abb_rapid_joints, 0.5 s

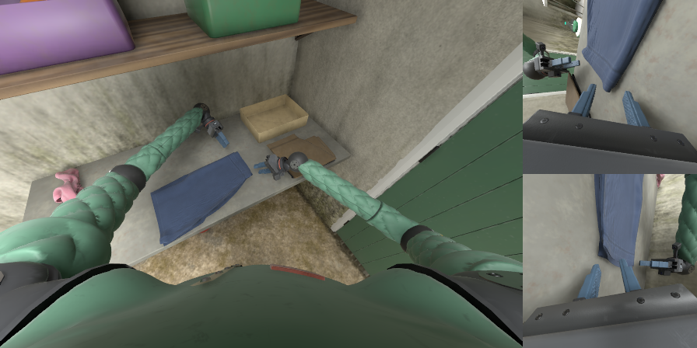R joints 23 36 -50 111 68 -45 56, 646 13 872, 22 81 -54, 14 52 84, 34. L joints 48 28 -49 62 102 -107 -18, 811 197 877, -58 -58 -57, 41 40 -82, 49. Torso joints 823. Base. Head 0 55. Camera 136 0 1571, 57 0 -82, 0 -100 0
T_ROB_R: MoveAbsJ [22.6,35.8,-49.6,110.7,67.8,-44.6,56.3], vmax, fine, tool0;
T_ROB_R: g_MoveTo 34.0;
T_ROB_L: MoveAbsJ [47.7,28.0,-48.9,61.6,101.6,-106.5,-17.6], vmax, fine, tool0;
T_ROB_L: g_MoveTo 48.6;
Set_torso [822.9];
Set_base [0.0,0.0,0.0];
Set_head [0.0,55.0];

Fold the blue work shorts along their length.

T_ROB_R: MoveAbsJ [22.7,34.5,-50.2,108.4,69.8,-43.7,53.2], vmax, fine, tool0;
T_ROB_L: MoveAbsJ [46.6,27.2,-49.2,61.2,101.7,-107.0,-19.0], vmax, fine, tool0;
T_ROB_L: g_MoveTo 41.6;
Set_head [0.2,55.0];
